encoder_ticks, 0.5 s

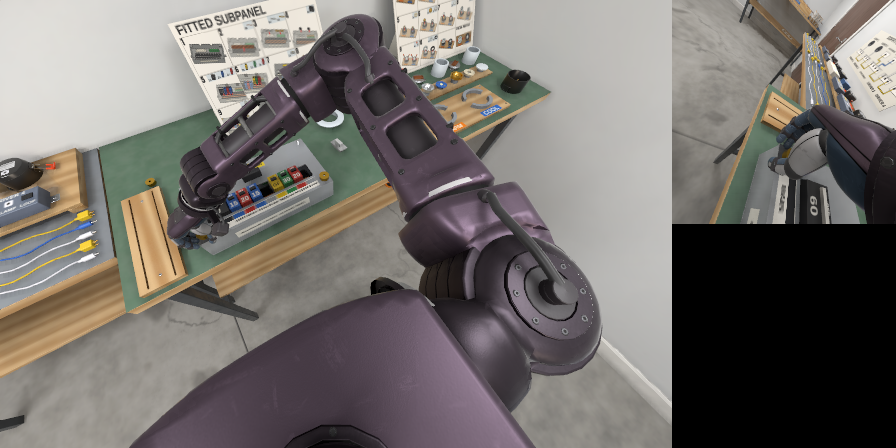R joints 97 15 -115 105 77 -30 22, 421 120 929, 0 0 -100, 22 97 0, 21, tips 13 23 104, 18 57 105, 3 57 105, -10 60 103, -24 58 92. Torso joints 676. Base. Camera 106 -33 1378, 41 -23 -88, -50 -87 0
3154,2213,736,3239,2921,1709,2293,21,13,23,104,18,57,105,3,57,105,-10,60,103,-24,58,92,676,0,0,2048

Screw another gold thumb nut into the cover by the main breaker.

3147,2195,732,3140,3062,1723,2133,21,13,22,104,17,56,106,3,56,105,-11,57,102,-24,59,92,678,0,0,2048
